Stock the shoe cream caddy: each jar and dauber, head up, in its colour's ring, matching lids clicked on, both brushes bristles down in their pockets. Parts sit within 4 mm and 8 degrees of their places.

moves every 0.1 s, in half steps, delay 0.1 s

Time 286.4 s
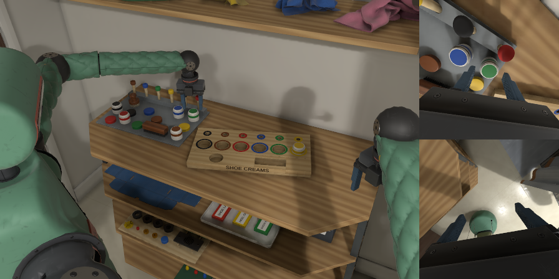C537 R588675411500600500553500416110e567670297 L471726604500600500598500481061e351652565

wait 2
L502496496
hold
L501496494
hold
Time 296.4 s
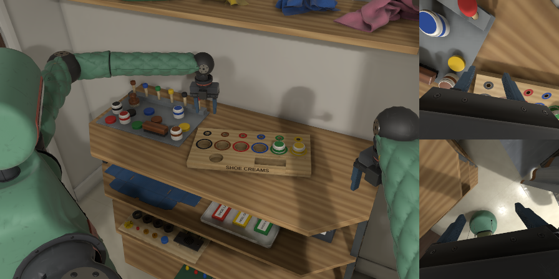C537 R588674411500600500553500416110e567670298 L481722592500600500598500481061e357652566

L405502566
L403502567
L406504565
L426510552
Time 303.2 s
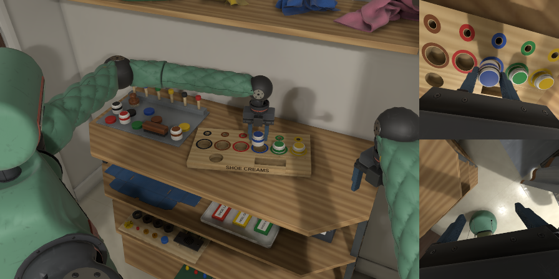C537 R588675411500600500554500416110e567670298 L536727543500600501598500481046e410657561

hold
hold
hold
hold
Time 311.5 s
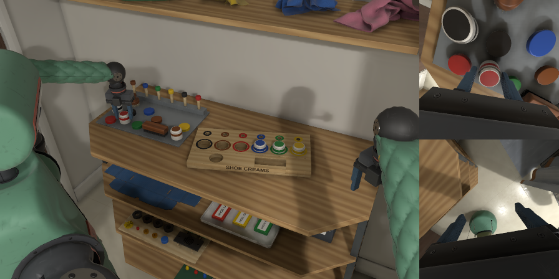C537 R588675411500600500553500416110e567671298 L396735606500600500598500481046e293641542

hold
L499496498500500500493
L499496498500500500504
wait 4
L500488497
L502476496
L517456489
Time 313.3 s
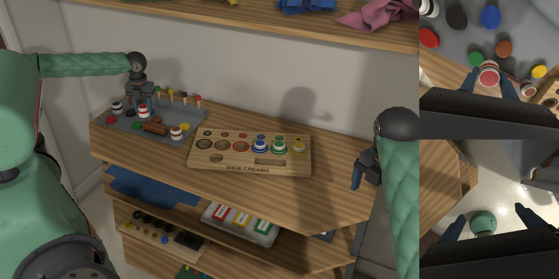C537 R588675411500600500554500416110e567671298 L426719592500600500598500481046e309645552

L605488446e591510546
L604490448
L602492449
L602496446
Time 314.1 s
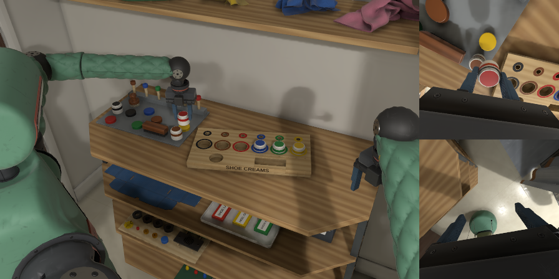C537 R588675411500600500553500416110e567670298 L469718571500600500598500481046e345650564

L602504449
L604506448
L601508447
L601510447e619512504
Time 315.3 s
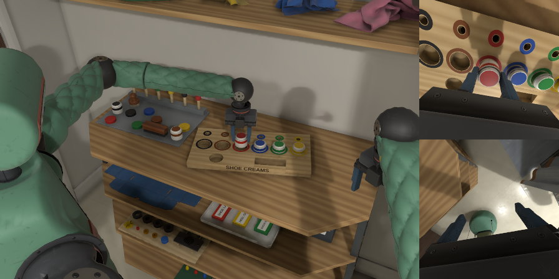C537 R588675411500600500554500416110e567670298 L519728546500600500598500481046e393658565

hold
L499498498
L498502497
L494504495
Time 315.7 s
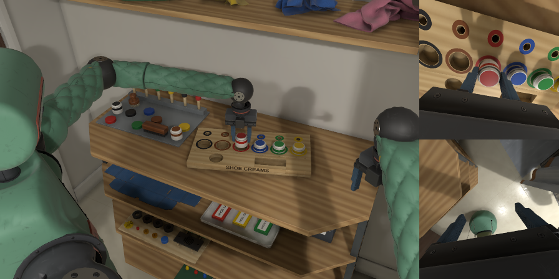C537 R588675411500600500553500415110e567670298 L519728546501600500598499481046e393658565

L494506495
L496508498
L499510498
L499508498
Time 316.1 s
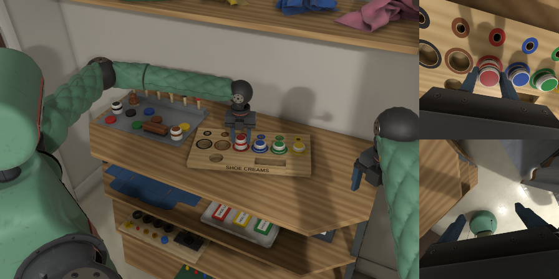C537 R588675411500600500553500416110e567670298 L518730546501600500598499481046e393659565

L499508498
L499508498e518504497
L499510498
L499508498
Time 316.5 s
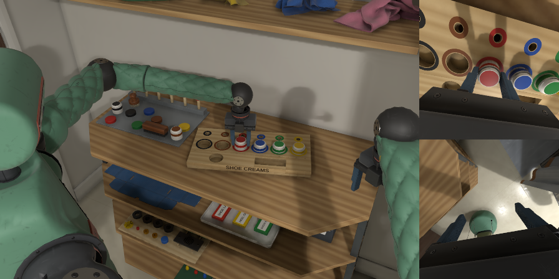C537 R588675411500600500553500416110e567670298 L518732546500600500598500481046e393659565

L497508500501498502510
L499502498
L499498498500500500500
hold
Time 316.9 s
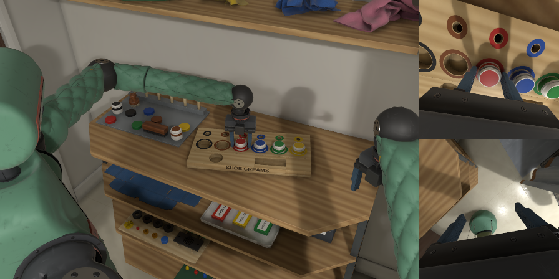C537 R588675411500600500553500416110e567670298 L518734546500600500598500482056e394660565

hold
hold
L499490498
L499480498
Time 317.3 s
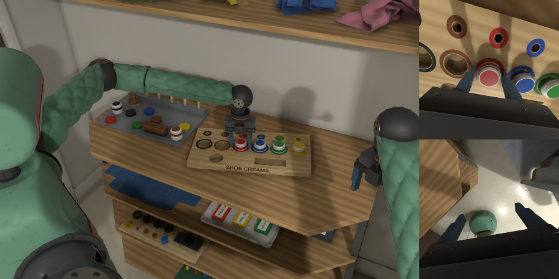C537 R588675411500600500553500416110e567670298 L518734546500600500598500482056e394660565

L499468498
L494462499500500500505
L473458508500498500500
L447460520500494500500
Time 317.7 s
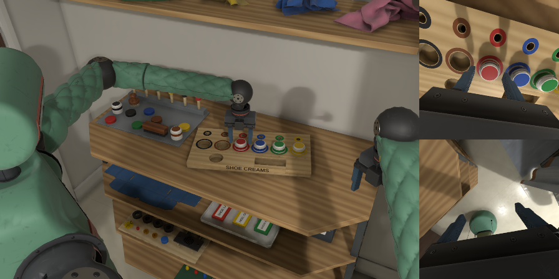C537 R588675411500600500554500416110e567670298 L517727546500600500598500482061e391658565

L420468534500486500500e433484509
L405480538500480500500e419488507
L395486541500474500500e410490504
L393492542500472500500e409496500
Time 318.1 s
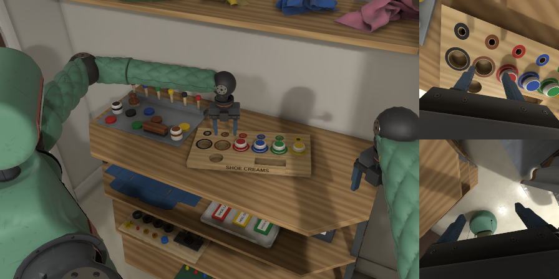C537 R588674411500600500553500416110e567670297 L499723554500600500600500495061e373654567

L393494542500470500500e406492497
L397496539500470500500
L397496539500470500500
L398500541500472500500
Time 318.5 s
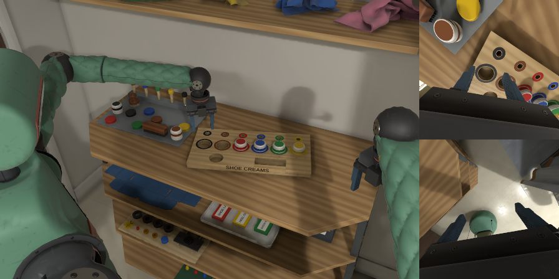C537 R588674411500600500553500415110e567670298 L477722563501600500599499516061e350652565

L399502540500478500500
L404504536500484503500
L421510528500490503500
L445514520
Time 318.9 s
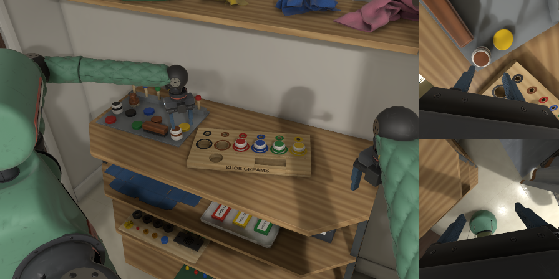C537 R588674411500600500553500415110e567671298 L458724571500600500596500529061e333650561

L473510511
L491502502
hold
hold
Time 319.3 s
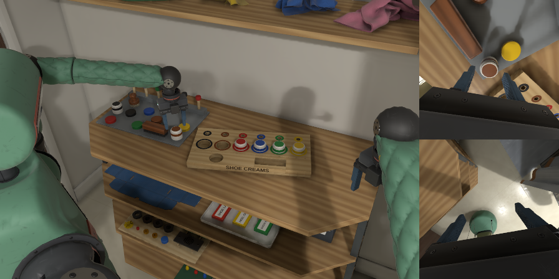C537 R588675411500600500553500416110e567671298 L455726572500600500596500529061e330650560

L500506497
L500518497
L500532497
L500534497e521504507
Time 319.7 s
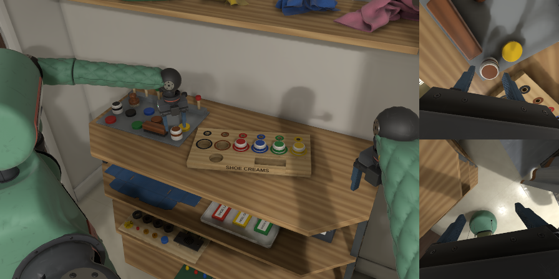C537 R588674411500600500554500416110e567671298 L455730572500600500596500529061e330651560

L500526497
L500514497
L498506497
hold
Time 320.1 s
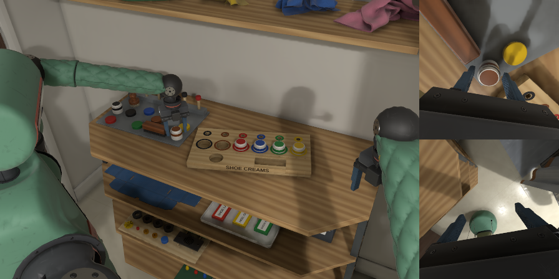C537 R588675411500600500554500416110e567671298 L455734572500600500596500529061e331651561

hold
L500498497502500499479
hold
L500496497500500500500
hold
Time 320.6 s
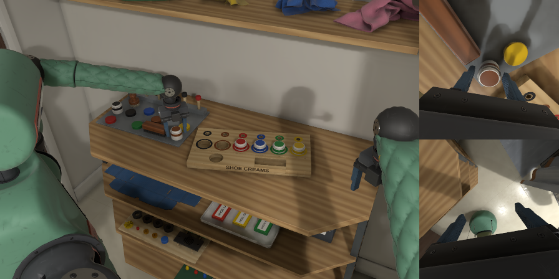C537 R588675411500600500553500416110e567671298 L455735572500600501596500529049e331651561

L499496498
hold
L499496498500500500493
L500496497500500500504
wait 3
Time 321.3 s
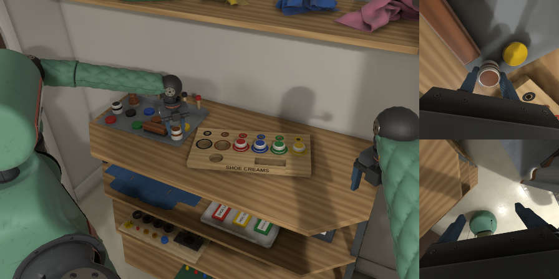C537 R588675411500600500553500416110e567671298 L455735572500600500596500529046e331651561

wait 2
L498488497
L500476497
L513456490500502500500
L531444481500506500500
L561450468500516500500
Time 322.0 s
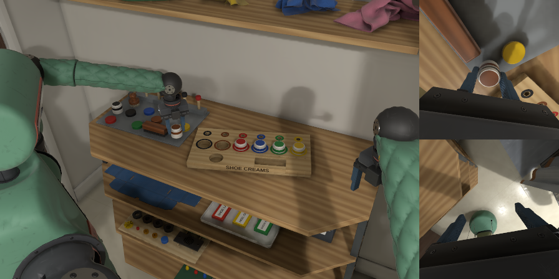C537 R588674411500600500553500416110e567671298 L456729571500600500596500528046e333650561

L583470456500526500500
L595484449500532500500
L595488449502536499500
L593490451502538499500e603510516
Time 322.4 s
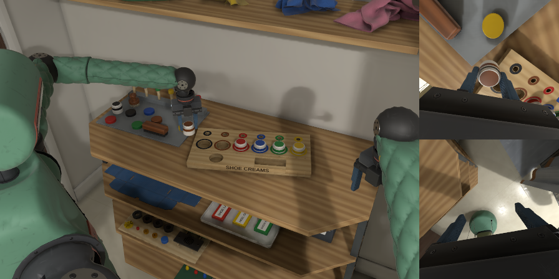C537 R588675411500600500553500416110e567671298 L473724563500600500600500510046e349653565

L595492449502538499500e614508513
L596496448500532500500e616512509
L590502450500524500500e612516504
L569514462500514500500
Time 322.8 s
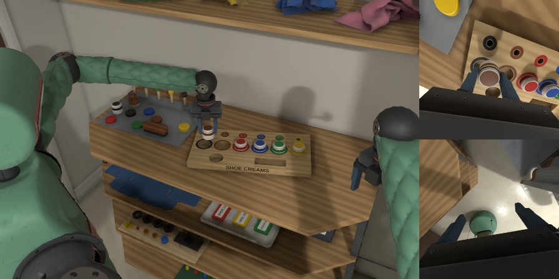C537 R588675411500600500554500416110e567670298 L493724553500600500599500485046e370654567

L541524478
L517518489
hold
hold
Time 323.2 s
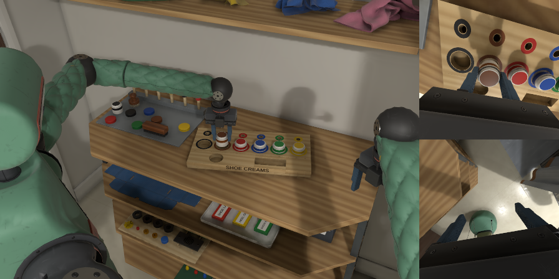C537 R588675411500600500554500416110e567670298 L501728549500600500598500482046e376656567

hold
L499498498
L499502498
L499506498
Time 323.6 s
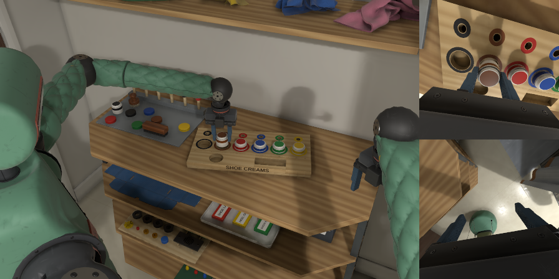C537 R588675411500600500553500415110e567670298 L501728549500600500598500482046e376656567

L499508498
L499508498
L499508498
L499508498
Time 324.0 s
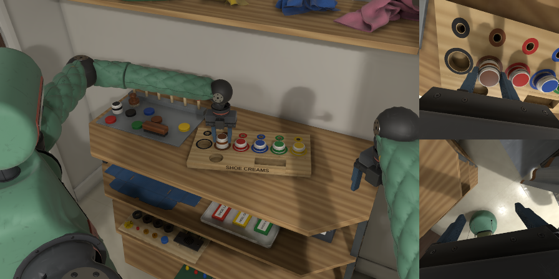C537 R588675411500600500553500416110e567670298 L501730549500600500598500482046e376657567

L500508497
L500508497
L499508498
L499508498
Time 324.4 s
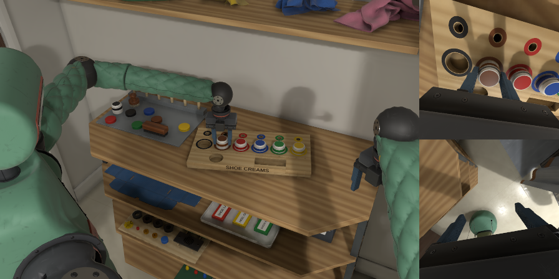C537 R588675411500600500553500416110e567670298 L501733549500600500598500482046e376658567

L499506498500500500510
hold
hold
hold
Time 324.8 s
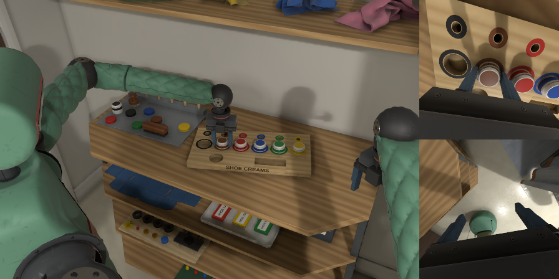C537 R588675411500600500554500416110e567670298 L501734549500600500598500482056e376659567

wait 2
L499488498
L499480498
L499468498
L494462499500500500505
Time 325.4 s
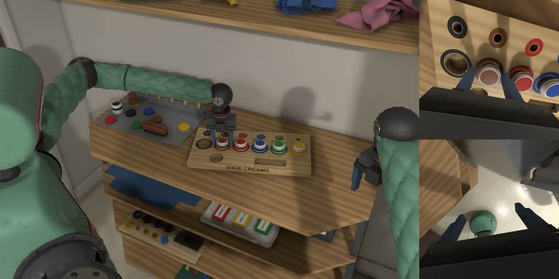C537 R588675411500600500553500416110e567670298 L501732549500600500598500482056e376658567

L477458513
L452460529e461480502
L427470546e437480501
L412482556e422486497
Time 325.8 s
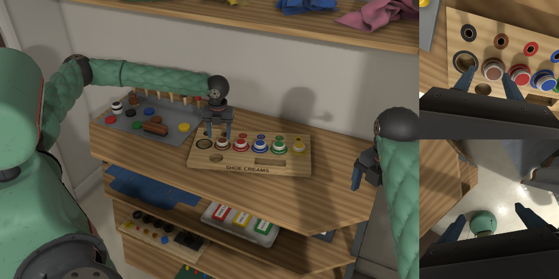C537 R588675411500600500554500416110e567670298 L494725553500600500598500482061e366654567

L405488561e417490494
L404490562
L404490562
L407492559
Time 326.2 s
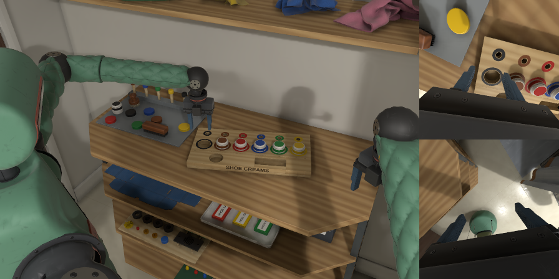C537 R588674411500600500553500416110e567670298 L475723566500600500598500482061e347651565

L405492561
L407492559
L408492558
L405494561
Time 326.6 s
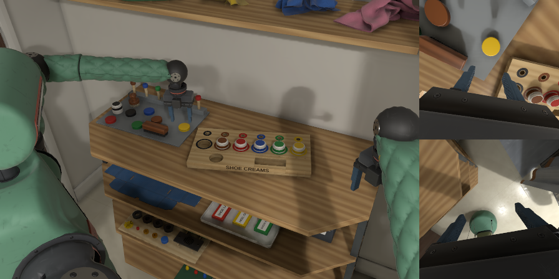C537 R588674411500600500553500416110e567670298 L456722579500600500598500481061e329649560

L404494562
L405496561
L404496559
L404498559
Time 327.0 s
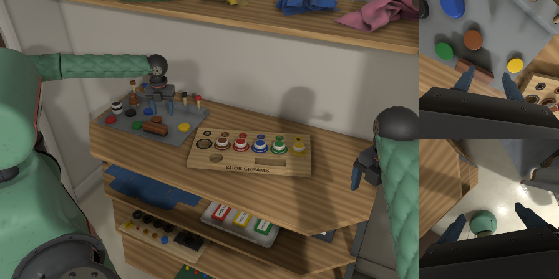C537 R588674411500600500553500416110e567670298 L437721592500600500598500481061e315646554

L407498559
L408498558
L405500561
L407500559
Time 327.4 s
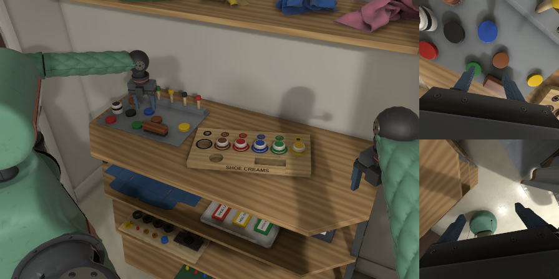C537 R588674411500600500554500416110e567670298 L418722605500600500598500482061e304644549

L404502562
Re502502509 L405502561e475500484
L408502558
L412502556
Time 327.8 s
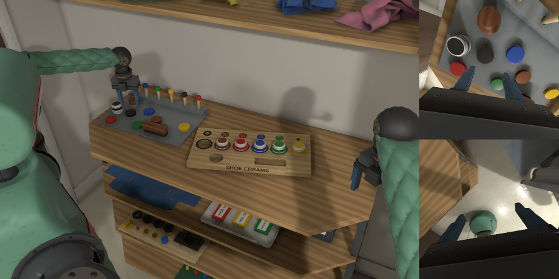C537 R588674411500600500553500416110e567670298 L398723618500600500598500481061e296642544

L427510543
L448512530
L474508515
hold
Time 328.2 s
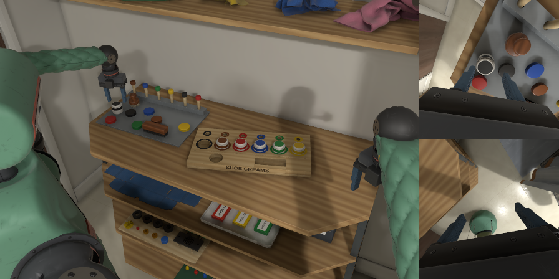C537 R588674411500600500553500416110e567670297 L385726627500600500598500481061e294642542

hold
hold
L499506496
L498518497
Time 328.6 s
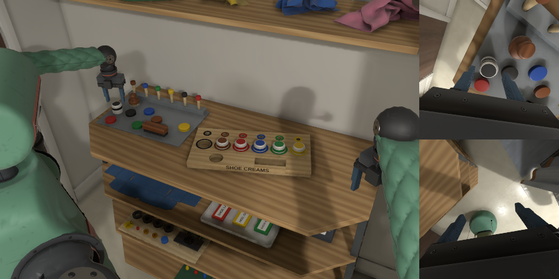C537 R588675411500600500554500416110e567670298 L385726627500600500598500482061e294642542

L498530497
L499534498
L500526497
L500514497
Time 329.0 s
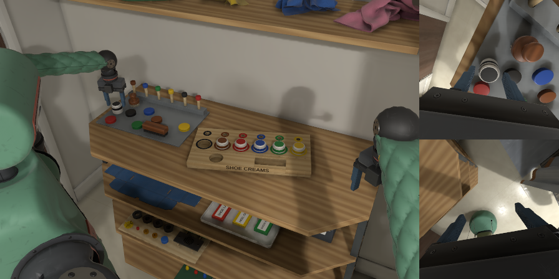C537 R588675411500600500554500416110e567670298 L384733627500600500598500482061e295642543

hold
hold
hold
L499496498502502499479
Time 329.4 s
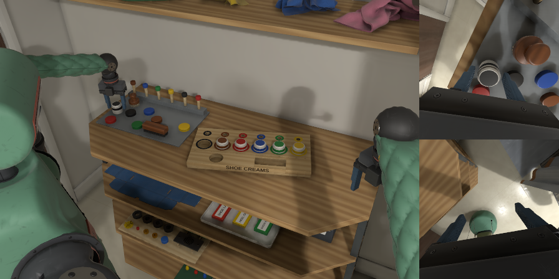C537 R588674411500600500553500416110e567670297 L385734627500600500598500482061e295642543

hold
L500498497500500500500
L500496497
hold
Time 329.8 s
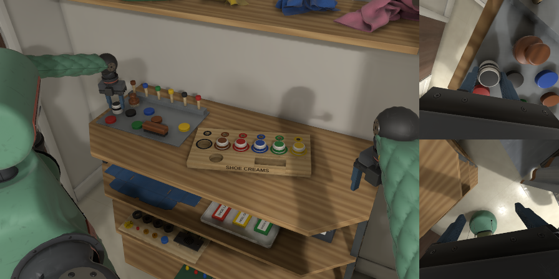C537 R588675411500600500554500416110e567670298 L385734627500600500598500481046e295642543

hold
L500496497500500500493
L500496497500500500504
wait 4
L498488497
L501478494
L518462484
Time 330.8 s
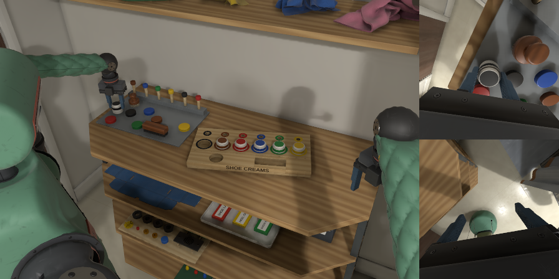C537 R588675411500600500553500416110e567670298 L385733626500600500598500481046e295642543

L540450469
L562452452
L578462440
L586470431
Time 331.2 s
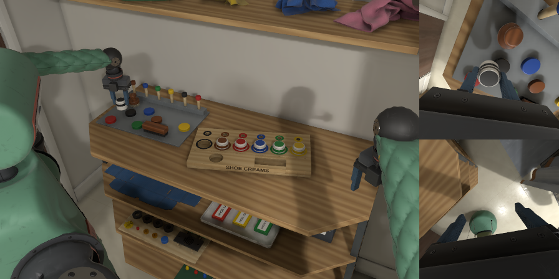C537 R588674411500600500553500415110e567670297 L396725618500600500598500481046e296642544

L589472432
L589474432
L589474432
L587478430
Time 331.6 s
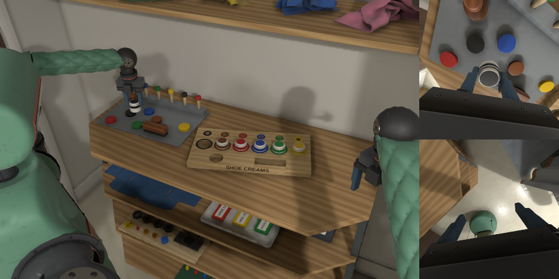C537 R588675411500600500554500416110e567670298 L414720604500600500598500481046e302643548

L586484431
L589490432
L589494432
Re502502509 L590496430e573510535
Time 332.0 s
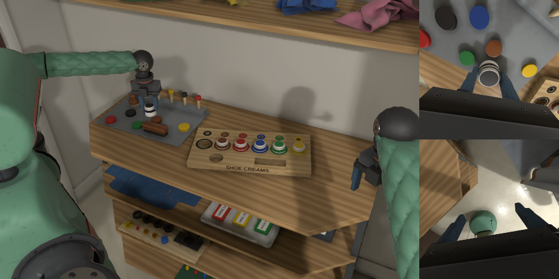C537 R588675411500600500553500416110e567670298 L433718590500600500598500481046e312646553

L589496432
L592496429
L594500425
L586504431
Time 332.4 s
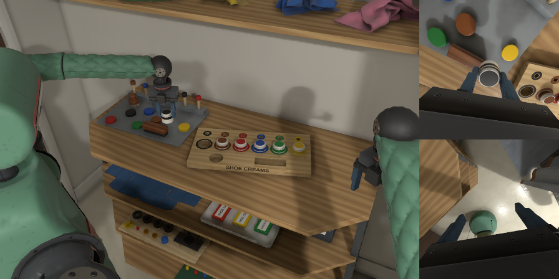C537 R588675411500600500554500416110e567670298 L451719577500600500598500481046e326648559

L589506432
L589510432
L589512429e605516525
L589512429e603514522
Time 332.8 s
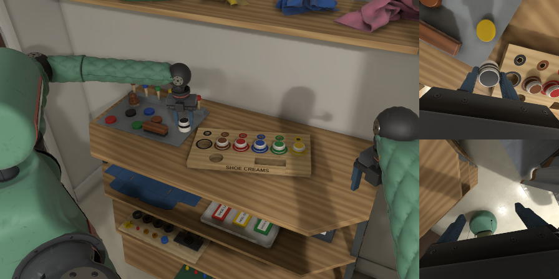C537 R588675411500600500553500416110e567670298 L469721563500600500598500481046e343651564

L582512436e599516517
L562522452
L535528470
L515520486
